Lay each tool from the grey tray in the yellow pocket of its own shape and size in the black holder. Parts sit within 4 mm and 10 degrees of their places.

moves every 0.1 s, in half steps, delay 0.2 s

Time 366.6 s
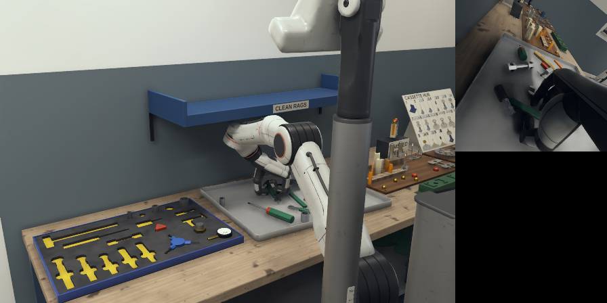C517 R540653614501599513599497516009t525544653i525587655m509561604r486557593l470556584e541570500

Rt500498501l500500501
Rt500501501i500499501
Rt500506500
Ri500495500
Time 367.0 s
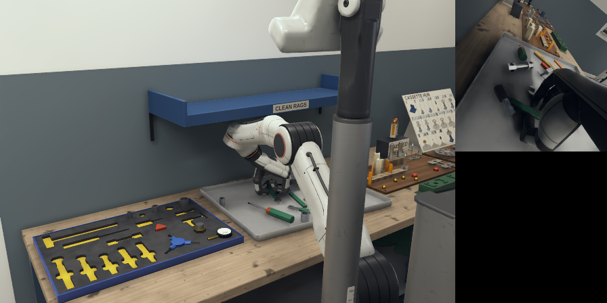C517 R540653614501599513599497516010t525544654i525589656m509562605r486557593l470555584e541570500

Rt500504500i501496500
Ri501495500
Rt500497500i499500500
Rt500500499i500498499m500500499r500500499l501500499
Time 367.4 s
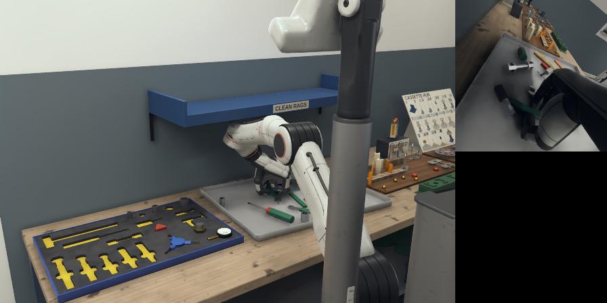C517 R540653614501599513599497516002t525549654i525585656m509562605r486557594l470556585e541570500

R501500498t501505497i501495497m500500496r500500496l501500496
R501498498t501509497i502491496m500500495
R501492498m500500495r500500496l501501496
R501484498m500500495r500500496l501501496
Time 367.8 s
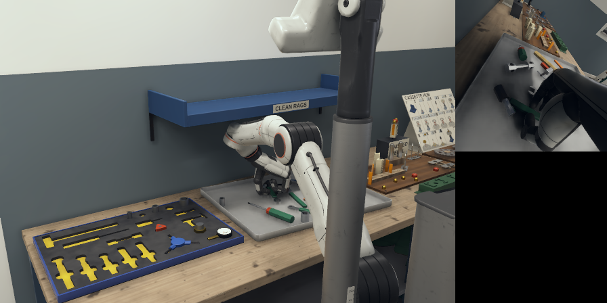C517 R540653614501599513599497516002t525549654i526583656m509562603r486557592l470556583e541570500

R501480498t501508497i501492497m500500496r500500496
R501480498m500500496r500501496l500501497
R501486498t501509496m500500496r500501496l500501497
Rm500500496r500501496l500501497
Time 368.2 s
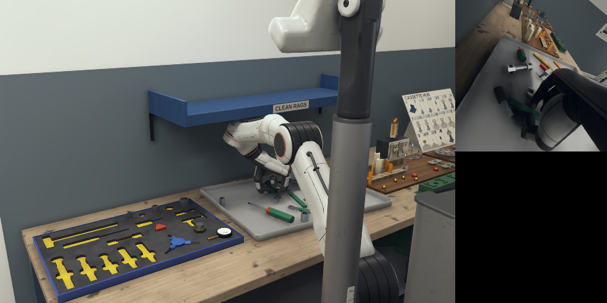C517 R540651614501599513599497516001t525550654i526582656m509562596r486557586l470557578e541570499

Rm500501496r499501496l500501497
hold
Rm500502498r499502498l500501498
hold
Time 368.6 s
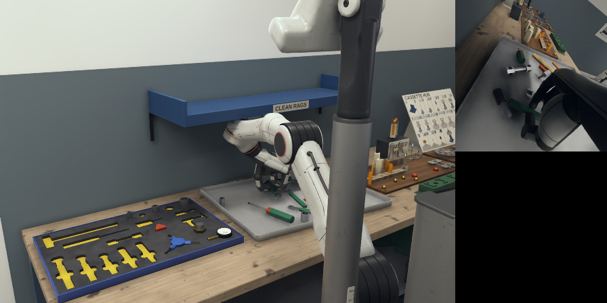C517 R540649614501599513599497516001t525550654i526582656m509562591r486558582l469558574e541569499

R502496496501498498500
R505494482505492496500
R505494464508486493500
R494490447507474495500
R476486438503464499500
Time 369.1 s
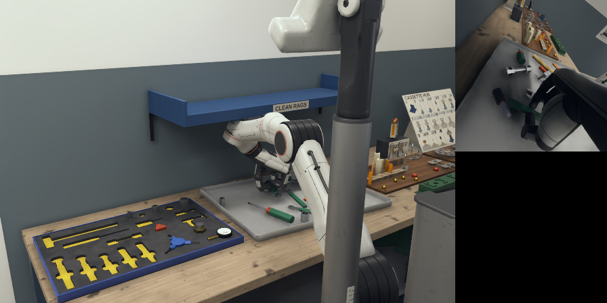C517 R540649613502599514598495519001t525550654i526582656m509564589r486560580l469559572e541567497

R462484438499460502500
R454486440499458502500
R448486444499458502500
R448486448496460503500
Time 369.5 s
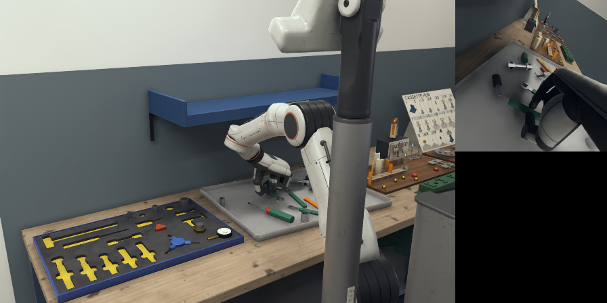C517 R536647601500598518591493542001t525550654i526582656m509564589r486560580l469559572e545553481

R445486449496458503500
R447488450496458503500
R443488448496458503500
R444490451496458503500
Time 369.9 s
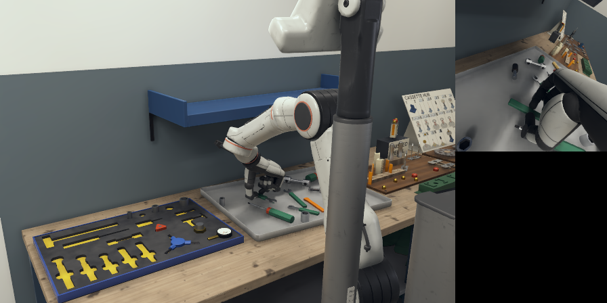C517 R524644590494599515573494568001t525550654i526582656m509564589r486560580l469559572e548545467

R444490451496456503500
R446490452496458503500
R445490449498458504500
R445490449498458504500
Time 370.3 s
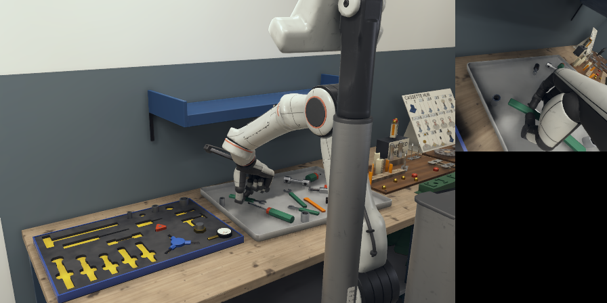C517 R511643579489599510547496588001t525550654i526582656m509564589r486560580l469559572e552541457

R444490451496458503500
R445492454496458503500
R443492453496456503500
R444492451496456503500
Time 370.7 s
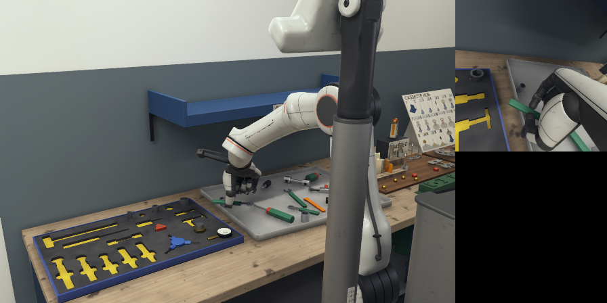C517 R498641567486599505518498598001t525550654i526582656m509564589r486560580l469559572e555538449

R443492450496456503500
R444494451498458504500
R442494452498458504500
R443494453496458503500
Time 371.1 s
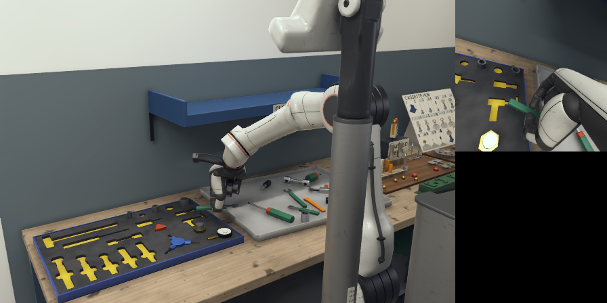C517 R486640556485599498485499599001t525550654i526582656m509564589r486560580l469559572e557538445

R443496450496456503500
R441496449498456504500
R443496450498458504500
R443496450497458505500
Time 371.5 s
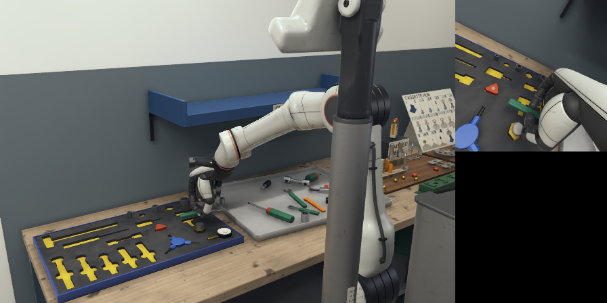C517 R473640545487599493454500589001t525550654i526582656m509564589r486560580l469559572e557538444

R441498449497456505500
R441498449497456505500
R443498450497458505500
R443498450495458504500
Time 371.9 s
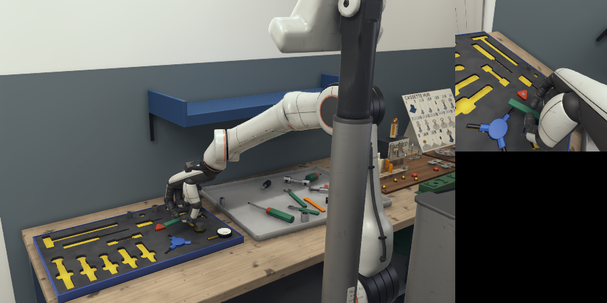C517 R461640534488599489428499570001t525550654i526582656m509564589r486560580l469559572e554538446

R441498449496456503500
R441498449498456504500
R441498449495458504500
R441500449495458504500
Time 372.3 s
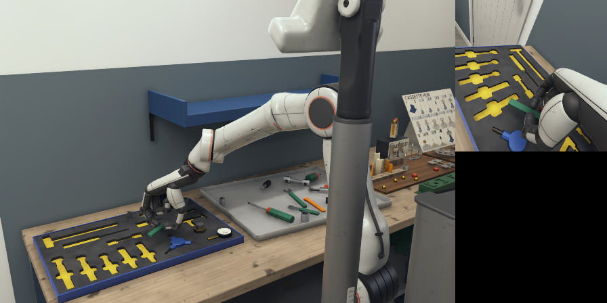C517 R449640523492599485410499543001t525550654i526582656m509564589r486560580l469559572e549539450

R441500449495456504500
R443500448496458503500
R443500448496458503500
R440500446496456503500
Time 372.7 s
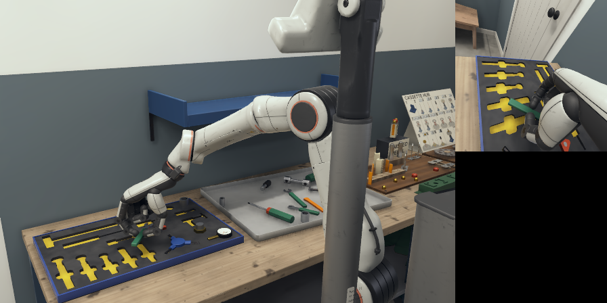C517 R436640511496598482401498512001t525550654i526582656m509564589r486560580l469559572e541542456

R439502448496456503500
R441504449496458503500
R443506450495460502500
R444508451495460502500
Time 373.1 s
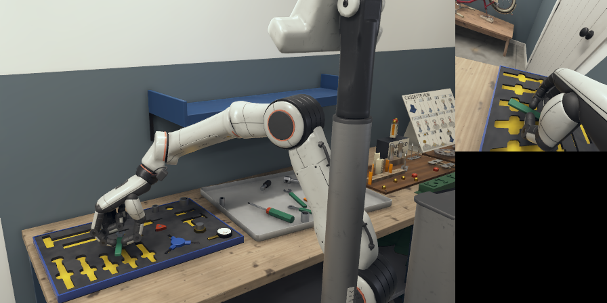C517 R423641500502598481402498480001t525550654i526582656m509564589r486560580l469559572e530548462

R452514457497464501500
R466514466497474501500
R478512477497484501500
R489508490499492502500
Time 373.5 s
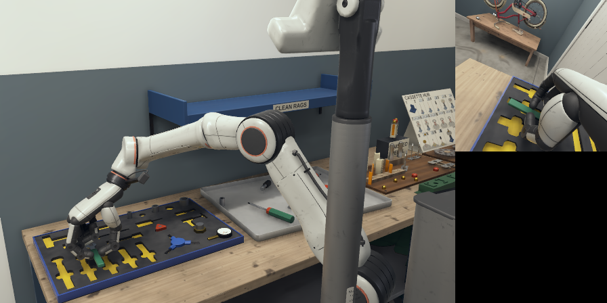C517 R412644490507598481412497452001t525550654i526582656m509564589r486560580l469559572e517557466

hold
R501500498
R503498499499502502500
hold
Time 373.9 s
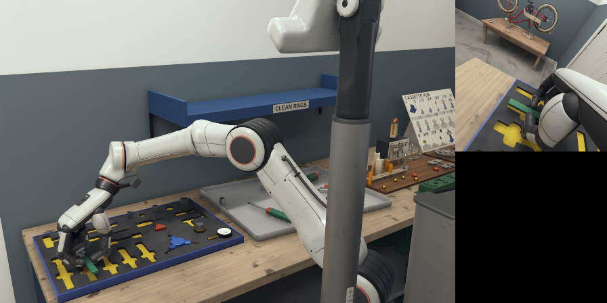C517 R408646487509598481417497444001t525550654i526582656m509564589r486560580l469559572e512561468

hold
hold
hold
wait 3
R504502497505504503500
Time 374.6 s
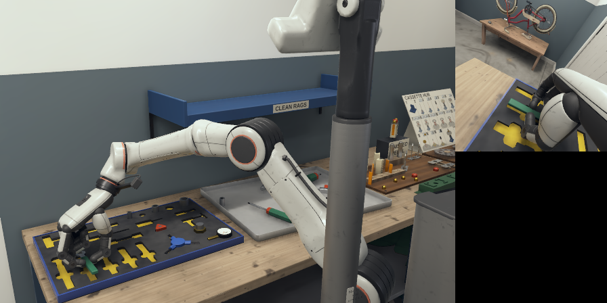C517 R408646487508598480416496445001t525550654i526582656m509564589r486560580l469559572e513561467

R502508496511506506500
R502510496509504505500
R501508498505502503500
R503504499
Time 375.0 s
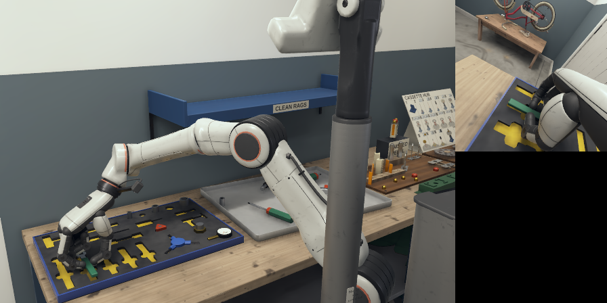C517 R408647486506598483415496447001t525550654i526582656m509564589r486560580l469559572e514559466

hold
R503498499
hold
hold
hold
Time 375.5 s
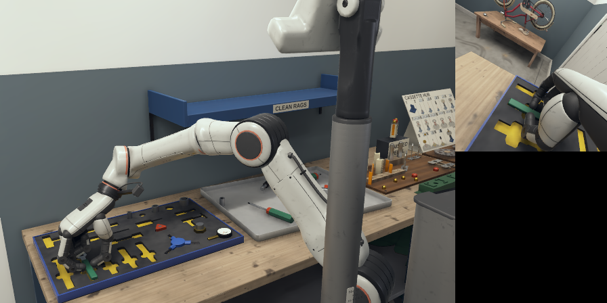C517 R408649486505599485415497448001t525550654i526582656m509564589r486560580l469559572e515558465

R503498499498500499500t501505498i501496498
Rt501500500i500499500
Rt500499500i500501500
R503496499502500501500t500498500i500502500
R503494499t500497500i500503500
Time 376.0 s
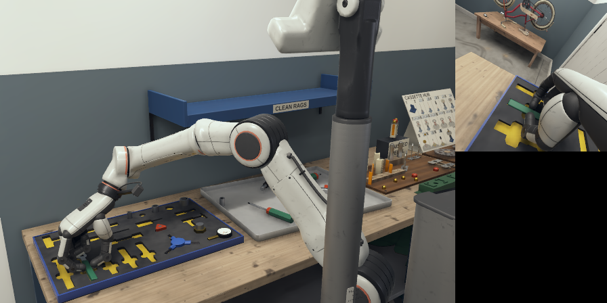C517 R408649486505599485415497448002t525550654i526582657m509564589r486560580l469559572e514558465

R504492500t500495500i499505500m500499502r500499502l500499502
R512486511499502502500t499491501i498510500m500499508r501496504
R525478526501506503500t499493500m500497510r500498508l501497507
R546478546503510504500m499499510l501499505
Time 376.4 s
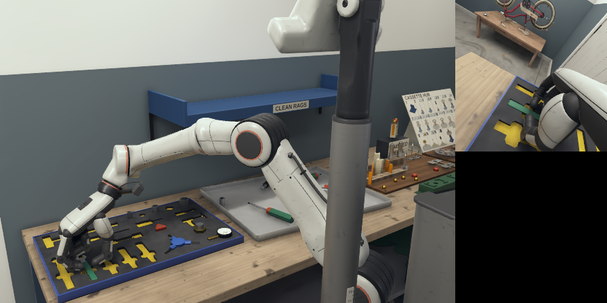C517 R408648487505599485415497448008t525546654i525587657m509563591r486559581l469559573e515558465

R564482564503514504500m499500507r500500504l502497505
R571486575503516504500m500501505r500500503l501498504
R572490578504516502500m500500503r500500503l501499504
R574494579504514502500r500500503
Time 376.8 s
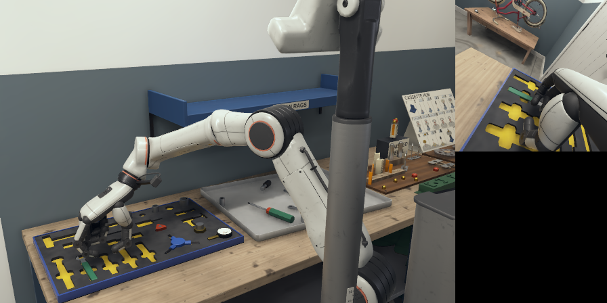C517 R419644498501599486411495455017t524540654i524594657m509562603r486557589l470555580e522553465

R574496579504514502500r500500503l500501502
R574498579504516500500l500501502
R574498579506516501500
R573498576506516501500r500500501
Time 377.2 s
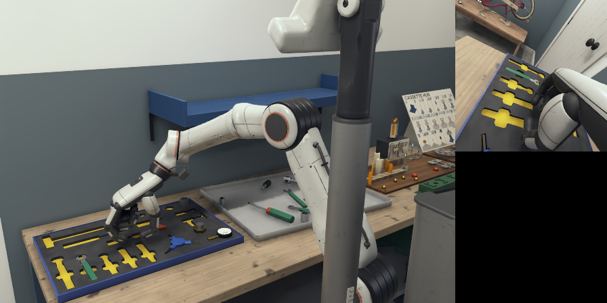C517 R434643516497599489406493466017t524540654i524594657m509561605r486557593l470555584e531550467

R573498576504516500500
R572498578504516500500
R572498578506514501500
R574498579506516501500
